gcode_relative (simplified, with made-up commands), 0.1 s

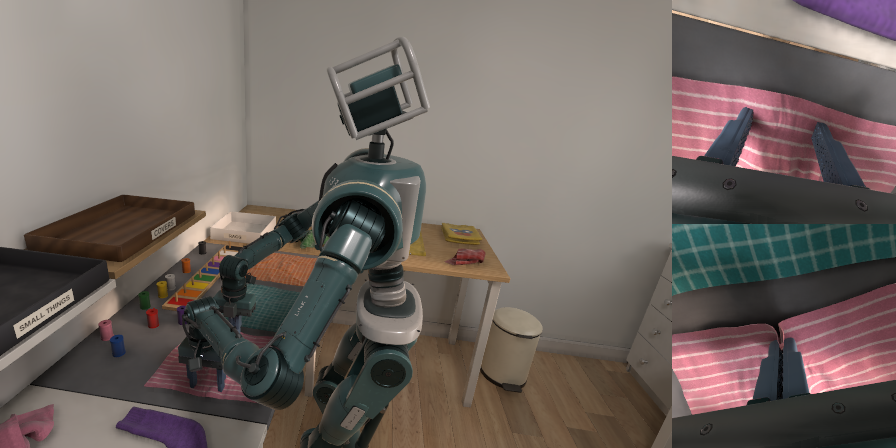R 385 41 31, 0 1 -100, -100 0 0, 2. L 383 232 15, 0 0 -100, 100 0 0, 61. Base. Camera 19 927 732, 10 -93 -35, -99 -13 6

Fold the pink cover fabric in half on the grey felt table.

T1 G91 G1 X0.0 Y0.0 Z0.0 A0.0 B0.0 C0.0 S0.0
T2 G91 G1 X0.3 Y-0.1 Z-0.5
